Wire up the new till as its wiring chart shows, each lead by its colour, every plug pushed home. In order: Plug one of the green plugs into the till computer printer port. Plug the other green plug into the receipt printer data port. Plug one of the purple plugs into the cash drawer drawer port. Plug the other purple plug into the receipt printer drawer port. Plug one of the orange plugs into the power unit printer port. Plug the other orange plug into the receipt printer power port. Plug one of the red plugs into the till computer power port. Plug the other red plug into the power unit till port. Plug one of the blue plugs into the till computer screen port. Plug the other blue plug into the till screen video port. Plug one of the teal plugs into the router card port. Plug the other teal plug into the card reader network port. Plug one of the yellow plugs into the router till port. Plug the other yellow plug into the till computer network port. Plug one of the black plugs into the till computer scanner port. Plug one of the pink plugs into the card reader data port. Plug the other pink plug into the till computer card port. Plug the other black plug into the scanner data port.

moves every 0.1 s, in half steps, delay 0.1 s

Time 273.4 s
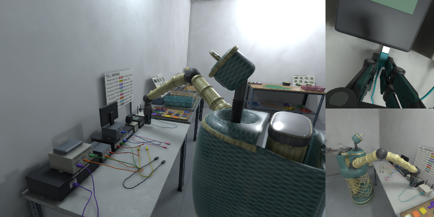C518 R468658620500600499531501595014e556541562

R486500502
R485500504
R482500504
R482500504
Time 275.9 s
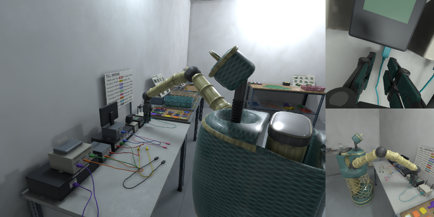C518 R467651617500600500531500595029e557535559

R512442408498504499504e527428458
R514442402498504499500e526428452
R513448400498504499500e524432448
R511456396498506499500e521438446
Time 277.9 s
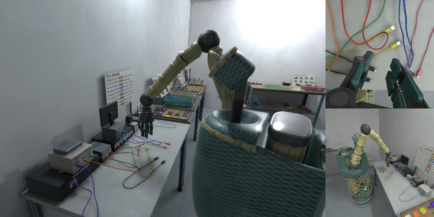C518 R478629502500600501554499584040e561485492

R507514388497506500500
R507520388497504500500e480496440
R506528389498504499500e476500442
R507536392498504499500e472506444
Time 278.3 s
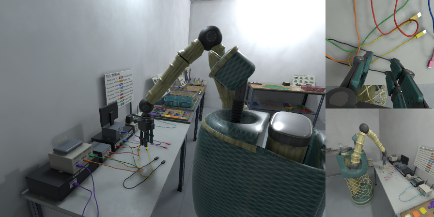C518 R480632478500600501558499581040e558483476

R509540396497504500500e469512469
R510542400499504502500e464516498
R509546412e456520509
R503548430e453524499
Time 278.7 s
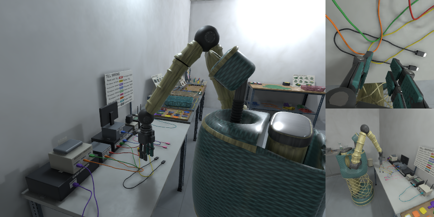C518 R482640455500600502561498579040e551485467

R501548453e453526502
R501544476e458524509
R502530491497500500500e472516507
R501514498
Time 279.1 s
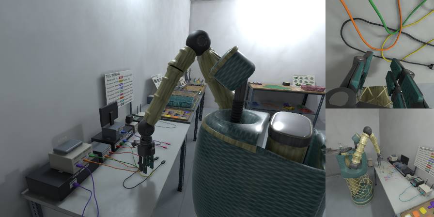C518 R482650445500600501561499579040e542490467

hold
hold
hold
hold
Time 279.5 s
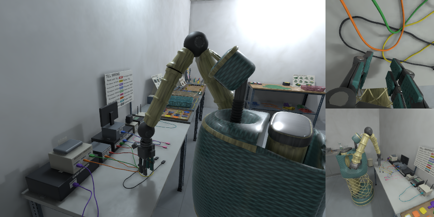C518 R483652444500600500561499579040e540491467

R502500501
R502502501
R499502502
hold
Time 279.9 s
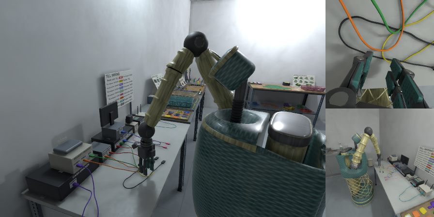C518 R483653445500600500561500579040e540491467

hold
hold
R504514498500502500492
R505528496
R504522498500500500500e481514516
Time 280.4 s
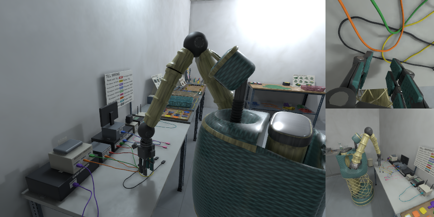C518 R483654445500600500561500579037e539492467

R500508500e488512546
Re491512558
R500500500e491514561
R500500497e493516562
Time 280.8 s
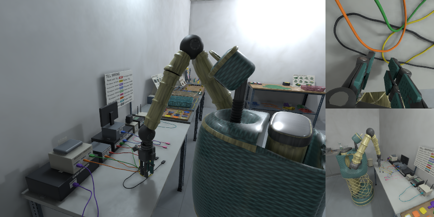C518 R483657445500600500561500579032e536494474

Re490520566
Re490522570
R500504500500500500489e486526568
R502522501e478530546
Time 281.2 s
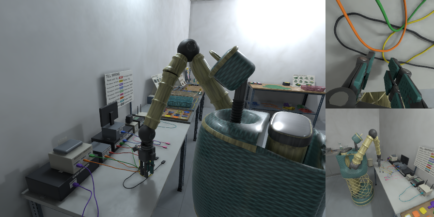C518 R483656444500600500561500579032e534498488

R500536503500500500489e472526514
R490530510
R477514517
R470504523
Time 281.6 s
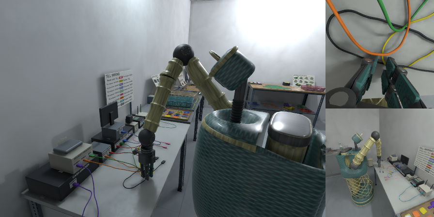C518 R483662445500600500561500579020e529504494

R472504524
R480512517
R490518507e485514504
R496514499
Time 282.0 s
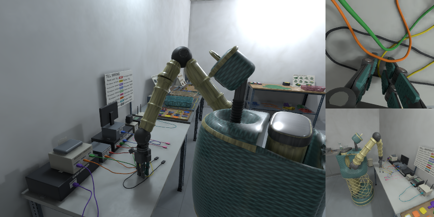C518 R477664450500600500561500579020e527507497

hold
R500502500500500500490
R502502501500500500490
R500502500500500500490
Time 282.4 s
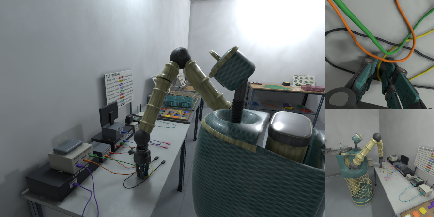C518 R476665450500600500562500579020e525509498

R500500500502500501495
R498500499502500501495
R500500500
hold
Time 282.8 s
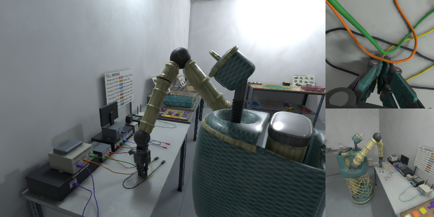C518 R476666450500600500562500579004e525508497

hold
R500500500500500500490
hold
hold
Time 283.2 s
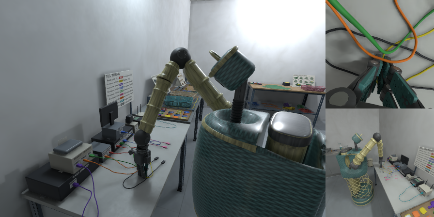C518 R477666450500600500562500579003e525508497

hold
R508488493
R515472486
R520454483
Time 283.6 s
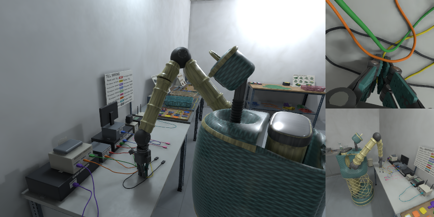C518 R477664449500600500562500579003e526507497

R519442484e544474518
R512424491e555474537
R503408500e565472547
R499396502e571474546
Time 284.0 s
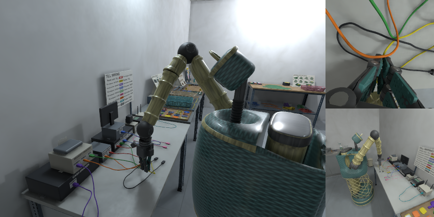C518 R481649447499600501562500579003e536501500

R499392502e571476542
R499390502e569478538
R498390503
R498390503
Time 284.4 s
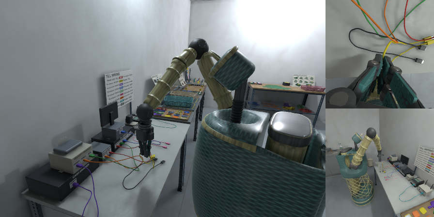C518 R481626447499600500561500579003e552495508

R498390503e559486525
R498392503e553490523
R498394506e551488516
R500396507e546488512
